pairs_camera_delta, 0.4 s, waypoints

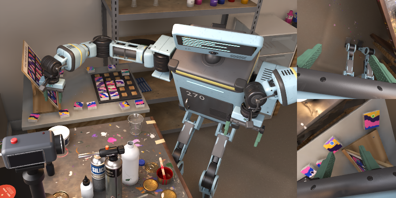R -472 2 1539, -15 75 64, -99 -15 -6, 57. L 364 151 1221, -6 81 59, -88 -32 35, 110. Base. Camera 1026, 5 -81 -58

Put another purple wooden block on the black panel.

R: position x=-101 y=+64 z=+6 rotation rx=+3.6 ry=-2.5 rz=+2.9 | L: position x=+0 y=+1 z=+0 | base forward=+0 left=+0 turn_left=+0.0
